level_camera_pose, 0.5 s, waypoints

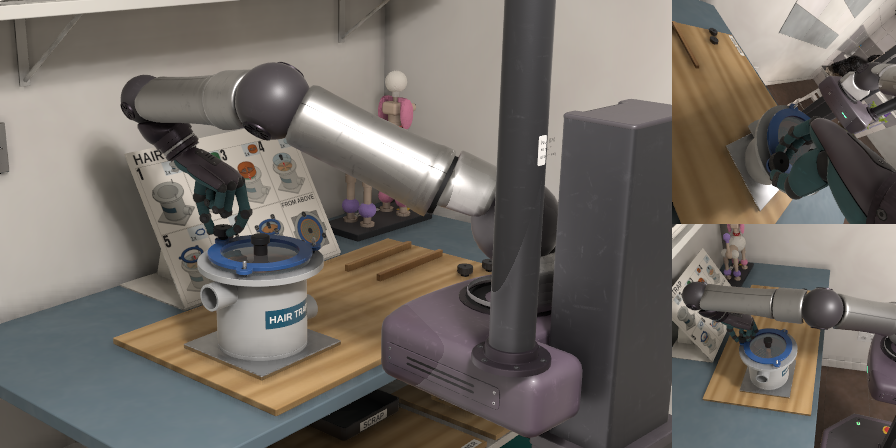R -183 489 1572, 1 100 -1, 97 -1 -23, 22, tips 16 28 124, 23 66 125, 6 63 124, -11 43 56, -22 42 51. Base. Camera 685, 0 29 96, 100 0 0
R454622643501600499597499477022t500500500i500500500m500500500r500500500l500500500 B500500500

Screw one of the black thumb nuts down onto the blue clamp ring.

R454622644500600500587500549033t501494500i500506500m500505500l501499501
